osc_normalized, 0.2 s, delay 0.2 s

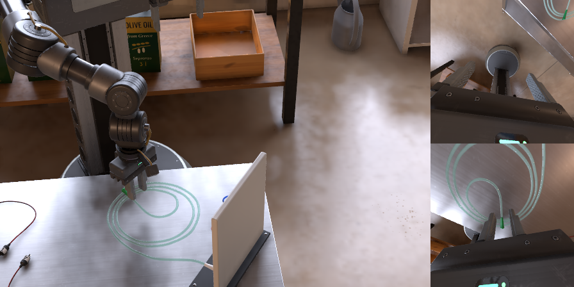R 635 -157 71, -1 0 -100, 39 -92 0, 28. L 375 97 331, 0 0 -100, 0 -100 0, 110. Camera 1767 -518 1299, -65 33 -68, 47 88 -2

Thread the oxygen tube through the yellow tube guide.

[0.002, 0.001, -0.005, 0.000, 0.000, 0.000, 0.49, 0.000, 0.000, 0.000, 0.000, 0.000, 0.000, -1.00]
